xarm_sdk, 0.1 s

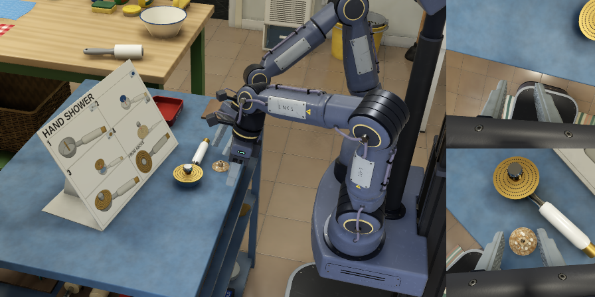R 463 -3 73, 34 41 -85, 77 -64 0, 44. L 382 203 143, 21 13 -97, 16 -98 -10, 36. Base. Camera 131 1280 1030, 20 -78 -59, -97 -25 1
right.set_servo_cartesian([462.5, -2.6, 72.9, -179.9, -31.9, 50.0])
right.set_gripper_position(337)
left.set_servo_cartesian([382.2, 203.4, 142.5, -174.1, -13.2, 7.9])
left.set_gripper_position(281)
base.move(0.0, 0.0, 0.0)

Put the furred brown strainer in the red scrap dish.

right.set_servo_cartesian([462.3, -2.6, 63.3, -179.9, -31.9, 50.1])
right.set_gripper_position(214)
left.set_servo_cartesian([382.4, 203.3, 142.6, -174.1, -13.2, 7.9])
